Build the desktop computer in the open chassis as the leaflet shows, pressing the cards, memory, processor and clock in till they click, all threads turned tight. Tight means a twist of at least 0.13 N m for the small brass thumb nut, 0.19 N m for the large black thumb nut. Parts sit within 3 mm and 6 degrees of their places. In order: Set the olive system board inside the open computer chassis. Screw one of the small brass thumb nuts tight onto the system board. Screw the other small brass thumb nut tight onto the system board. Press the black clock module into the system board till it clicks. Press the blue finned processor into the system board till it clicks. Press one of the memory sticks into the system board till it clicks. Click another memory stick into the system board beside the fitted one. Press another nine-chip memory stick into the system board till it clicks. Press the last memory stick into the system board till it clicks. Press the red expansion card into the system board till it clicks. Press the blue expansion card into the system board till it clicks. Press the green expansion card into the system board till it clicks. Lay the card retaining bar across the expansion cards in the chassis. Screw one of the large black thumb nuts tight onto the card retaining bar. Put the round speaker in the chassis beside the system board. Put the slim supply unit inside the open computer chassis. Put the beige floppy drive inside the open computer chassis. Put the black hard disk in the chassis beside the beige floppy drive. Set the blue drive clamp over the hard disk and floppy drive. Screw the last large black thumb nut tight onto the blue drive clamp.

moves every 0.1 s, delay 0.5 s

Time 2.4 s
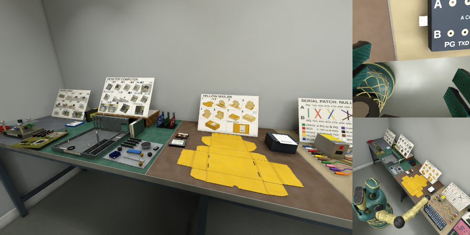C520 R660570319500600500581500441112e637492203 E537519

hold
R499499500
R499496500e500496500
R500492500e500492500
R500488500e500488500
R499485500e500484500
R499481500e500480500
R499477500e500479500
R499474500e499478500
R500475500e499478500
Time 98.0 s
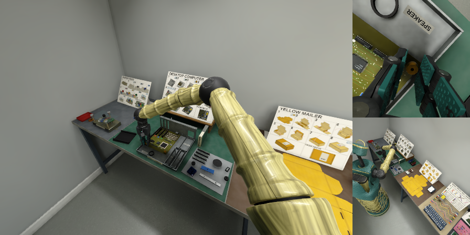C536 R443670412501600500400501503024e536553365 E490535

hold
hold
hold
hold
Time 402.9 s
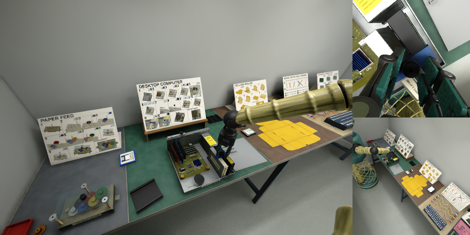C536 R564647369500600499591500457032e645521312 E490535

R499500500500449500500e506509499
R499499500500448500500
R499500500500449500500e506509499
R499499500500449500500
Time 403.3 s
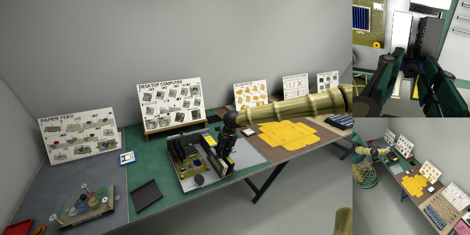C536 R564647369500600499594500533032e648526311 E490535

R500500499500449500500e505508498
R500500500500449500500
R499500500500449500500e506508498
R499499500501449500500
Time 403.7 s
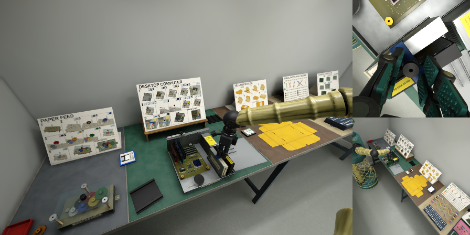C536 R564647369500600500544500590032e651530311 E490535

R500500499500449500500e505507498
R500499500500449500500
R499500500500449500500e503506499
R499500500500449500500
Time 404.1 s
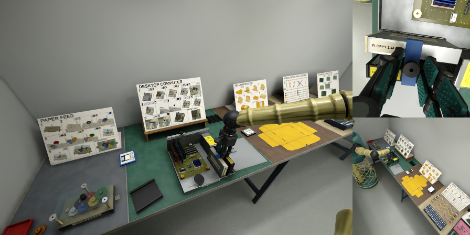C536 R564647369500600500469500595032e652533310 E490535

R499500499500449500500e503506499
R499499499500449500500
R500500500500460500468
R500499500500481500500
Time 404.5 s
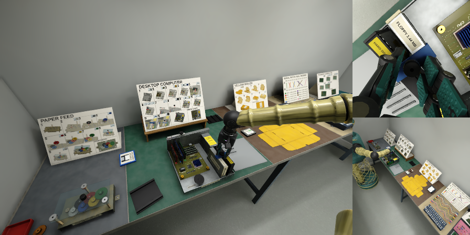C536 R564647370500600500412500547032e654536310 E490535

R499499500
R500499500500500500500
hold
hold
